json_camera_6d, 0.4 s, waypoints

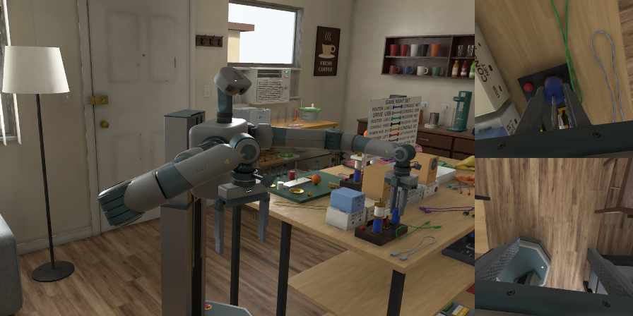R 11 227 1068, -3 97 24, -82 11 -56, 128. L 686 230 1706, -3 97 25, 51 22 -83, 33. Base. Camera 712, 3 -97 -24
{"right": {"position": [0.011, 0.227, 1.068], "rotation": [0.570, 0.212, -0.794, -0.821, 0.113, -0.559], "gripper": 0.128}, "left": {"position": [0.686, 0.230, 1.706], "rotation": [0.858, -0.104, 0.502, 0.512, 0.223, -0.829], "gripper": 0.033}, "base": [0.000, 0.000, 0.000]}

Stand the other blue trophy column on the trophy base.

{"right": {"position": [0.012, 0.227, 1.069], "rotation": [0.574, 0.216, -0.790, -0.818, 0.117, -0.563], "gripper": 0.128}, "left": {"position": [0.686, 0.231, 1.707], "rotation": [0.858, -0.103, 0.503, 0.512, 0.225, -0.829], "gripper": 0.048}, "base": [0.001, 0.000, 0.001]}
